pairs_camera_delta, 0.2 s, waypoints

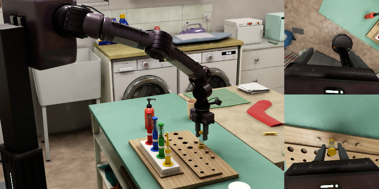R 264 184 1702, 4 95 32, 54 25 -80, 36. L -374 -360 1955, 3 95 32, 69 21 -69, 110. Base. Camera 809, -3 -95 -32

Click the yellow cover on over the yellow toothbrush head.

R: position x=+0 y=+0 z=+0 grip=-36 | L: position x=+0 y=+0 z=+0 rotation rx=-0.1 ry=+0.0 rz=+0.0 | base forward=+0 left=+0 turn_left=+0.0
